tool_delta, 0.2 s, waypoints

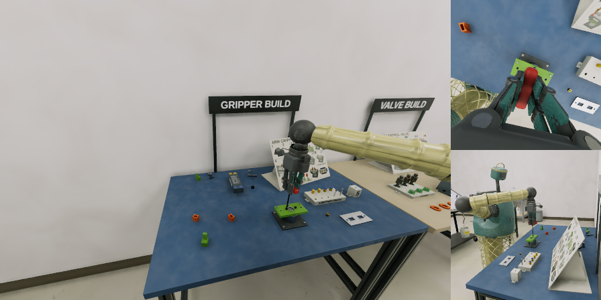R 268 378 508, 0 100 0, 96 0 30, 19. Base. Camera 559, 0 39 92, 100 0 0

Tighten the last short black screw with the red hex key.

R499500501500499540481 B500500500
